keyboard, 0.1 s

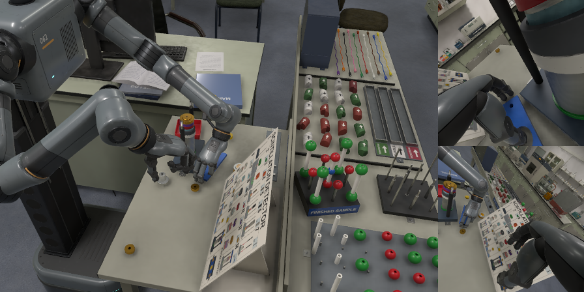R -108 639 641, 0 100 0, 87 0 49, 59, tips 16 9 124, 27 84 125, 6 84 125, -13 41 66. L -33 941 945, -7 100 3, 48 0 88, 74, tips 17 -1 124, 28 -92 125, 6 -92 124, -13 -40 67. Base. Camera 958, 1 66 75, 100 -2 0

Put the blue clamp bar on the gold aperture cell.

L> x10 thumb 0 -1 0 index 0 2 0 middle 0 1 0
